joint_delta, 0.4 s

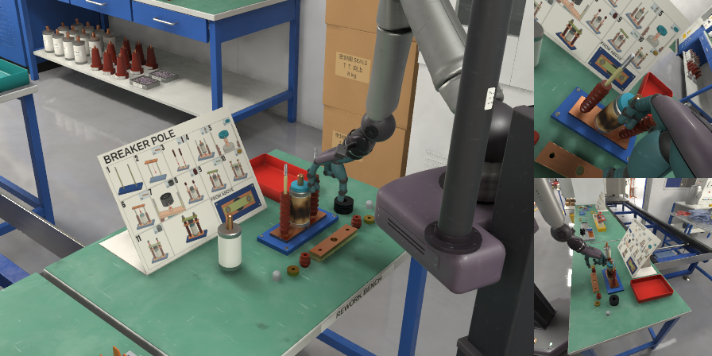R joints -3 49 -2 122 -32 -30 11, 479 68 951, 0 0 -100, 91 42 0, 61, tips 15 9 124, 24 85 126, 6 85 126, -10 40 66, -21 39 59. Torso joints 857. Camera -733 795 1756, 80 -37 -48, -42 -91 1

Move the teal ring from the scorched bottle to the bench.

R509496563377454637570501t500500500i500500500m500500500r500500500l500500500
